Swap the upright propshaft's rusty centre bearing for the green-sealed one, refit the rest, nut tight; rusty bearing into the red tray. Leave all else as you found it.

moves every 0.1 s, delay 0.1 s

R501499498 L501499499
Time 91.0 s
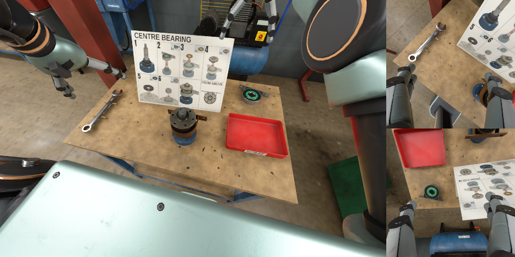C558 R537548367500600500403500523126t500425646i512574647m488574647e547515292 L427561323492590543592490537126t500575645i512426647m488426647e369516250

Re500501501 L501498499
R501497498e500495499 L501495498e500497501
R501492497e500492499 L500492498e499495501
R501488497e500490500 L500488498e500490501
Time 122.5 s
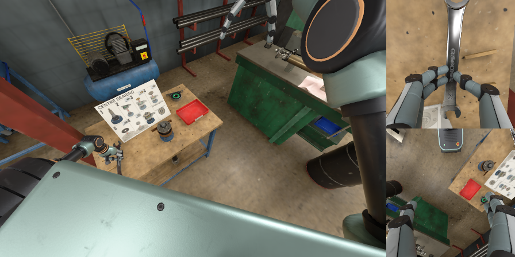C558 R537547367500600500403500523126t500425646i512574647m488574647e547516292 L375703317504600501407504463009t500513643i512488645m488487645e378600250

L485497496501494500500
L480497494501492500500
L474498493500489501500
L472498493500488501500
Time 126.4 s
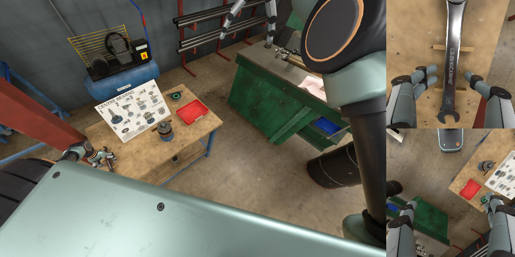C558 R537547367500600500403500523126t500425646i512574647m488574647e547516292 L356711313503600502421504438052t500535645i512466647m488466646e381604255

L502496498t500489500i500511500m500511500
L501496498t500488500i500512500m500512500
Lt500488500i500512500m500512500
Lt500488500i500512500m500512500
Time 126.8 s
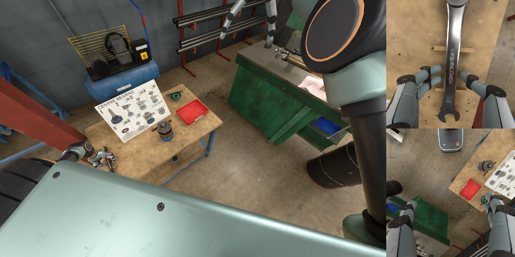C558 R537547367500600500403500523126t500425646i512574647m488574647e547516292 L356710313503600502421503438033t500526645i512476647m488476647e380603254

Lt500497499i500503499m500502499
Lt500488496i500509497m500509497
Lt500477489i500517493m500517493
Lt500470484i500523490m500523490
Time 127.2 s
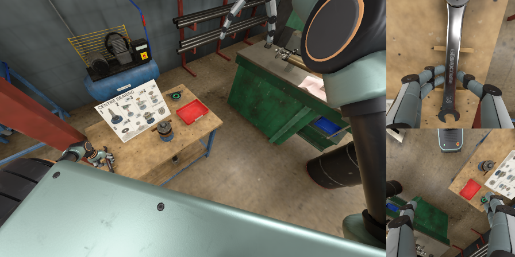C558 R537547367500600500403500523126t500425646i512574647m488574647e547516292 L356711313503600502421503438021t500519645i512482646m488481646e380603254

Lt500472485m500523490
Li500524490m500524490
hold
hold
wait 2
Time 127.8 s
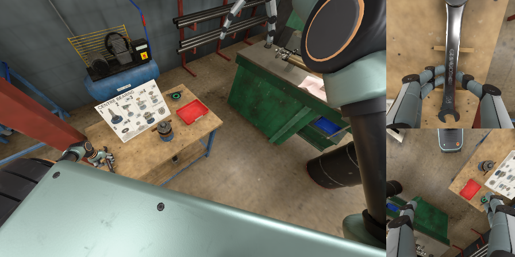C558 R537547367500600500403500523126t500425646i512574647m488574647e547516292 L356711313503600502421503438019t500518644i512482646m488482646e380603254

hold
hold
L500497499
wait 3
L501495499
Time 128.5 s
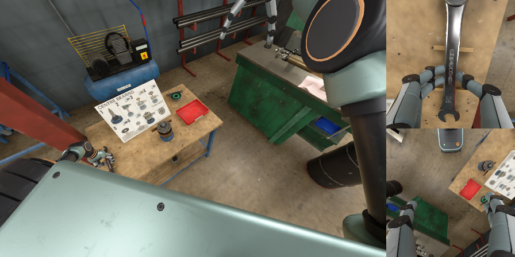C558 R537547367500600500403500523126t500425646i512574647m488574647e547516292 L356710313503600502421503438019t500518644i512482646m488482646e380603254

L501492499
L502487499
L505483499500502500500
L513478501500505500500
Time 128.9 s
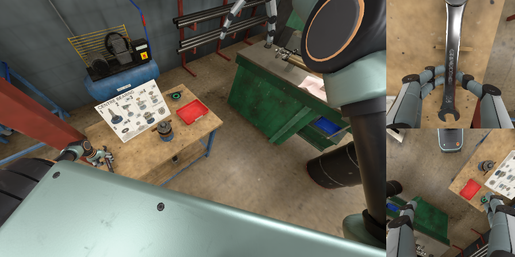C558 R537547367500600500403500523126t500425646i512574647m488574647e547516292 L356707313503600502421503439019t500518644i512482646m488482646e378601253

L523477503500509500500
L535477505500514500500
L546478507500519500500
L553478508500521500500
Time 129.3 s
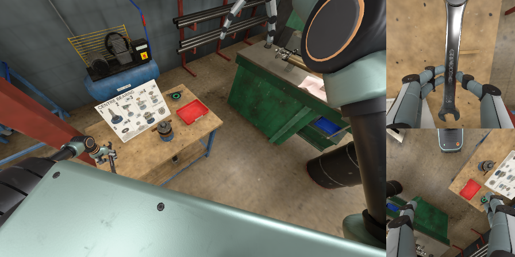C558 R538547367500600500403500523126t500425646i512574647m488574647e547516292 L368698316503600501412503453019t500518644i512482646m488482646e373594250

L554478509500522500500
L556478509500523500500
L556478509500523500500
L556478509500522499500
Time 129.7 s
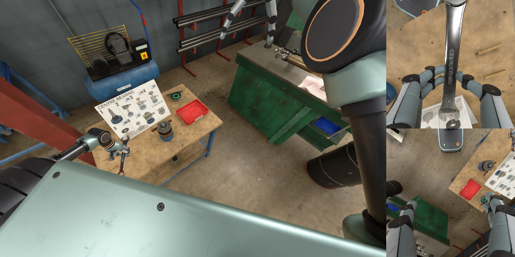C558 R537547367500600500403500523126t500425646i512574647m488574647e547516292 L391690320502600500401502484019t500518644i512482646m488482646e374596249

L555479509500522499500
L556479509500523499500
L555479509500522500500
L548481508500519500500
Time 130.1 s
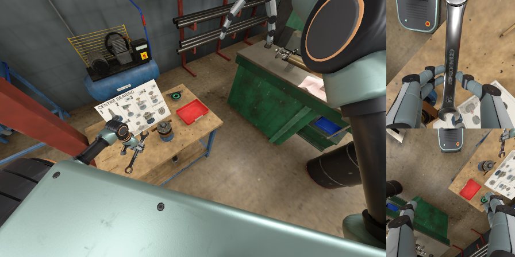C558 R537547366500600500403500523126t500425646i512574647m488574647e547516292 L415681325503600499402503518019t500518644i512482646m488482646e385609251

L541484507500516499500
L530488505500512499500
L518492502500508500500
L508495499
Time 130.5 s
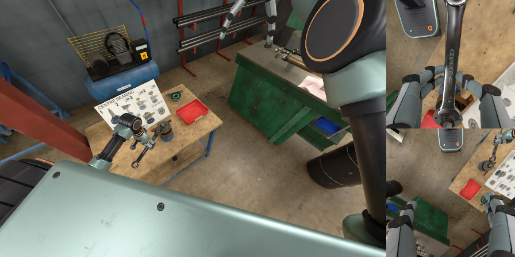C558 R537547366500600500403500523126t500425646i512574647m488574647e546516292 L429676328503600498408504539019t500518644i512482646m488482646e400620254

hold
L501498499
hold
hold
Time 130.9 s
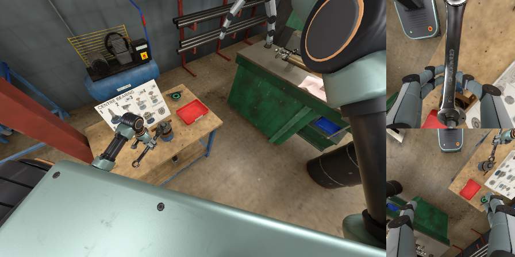C558 R537547366500600500403500523126t500425646i512574647m488574647e547516292 L431676329503600498409504540019t500518644i512482646m488482646e403622254

hold
hold
hold
L500499498
Lt500473487i500524489m500524489
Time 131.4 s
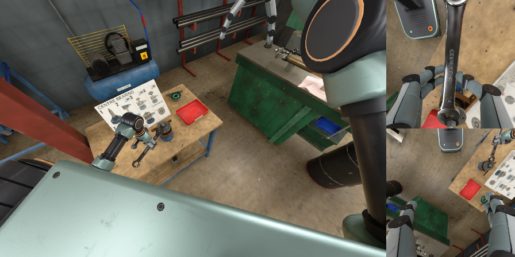C558 R537547366500600500403500523126t500425646i512574647m488574647e547516292 L431675329503600498409504540019t500518644i512482646m488482646e403622254

hold
hold
L503497502500501500500
L505496506
